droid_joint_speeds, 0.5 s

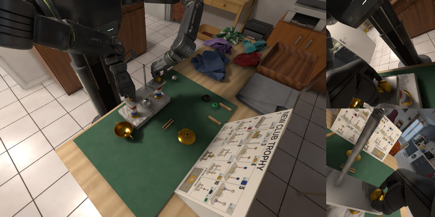R joints 114 20 -128 134 57 -80 140, 404 -83 178, 0 0 -100, 94 -33 0, 12, tips 13 22 104, 12 56 106, 5 38 53, -8 36 47, -18 35 42. L joints 98 35 -113 100 132 -69 -95, 403 86 178, 0 0 -100, 81 58 0, 13, tips 13 -22 104, 12 -56 105, 5 -38 53, -9 -36 47, -18 -35 43. Torso joints 768. Base. Camera 777 -321 657, -39 47 -79, 74 67 3

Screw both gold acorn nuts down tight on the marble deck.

[0.03, 0.68, -0.20, 0.06, -0.63, 1.17, -1.78, 0.74, -0.003, -0.026, 0.003, -0.003, 0.028, 0.003, 0.000, 0.000, 0.002, 0.000, 0.000, 0.002, -0.001, 0.000, 0.002, 0.41, 0.34, -0.52, 0.63, -0.55, 1.28, 1.84, 0.75, -0.001, 0.025, 0.002, -0.002, -0.024, 0.003, 0.000, 0.000, 0.002, 0.000, 0.000, 0.003, -0.001, 0.000, 0.002, 0.002, 0.000, 0.000, 0.000]
